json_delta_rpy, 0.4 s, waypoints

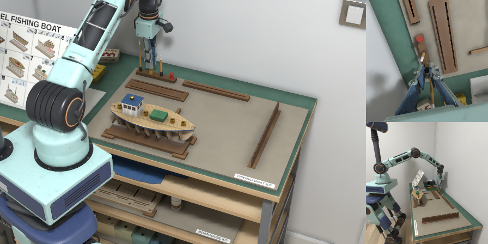R 626 242 871, 1 0 -100, -96 -30 -1, 13. Camera -630 -931 2017, 60 49 -64, 64 -77 0

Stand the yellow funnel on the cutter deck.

{"arm": {"position": {"x": 0.0, "y": 0.0, "z": 14.0}, "grip": 0.00}}
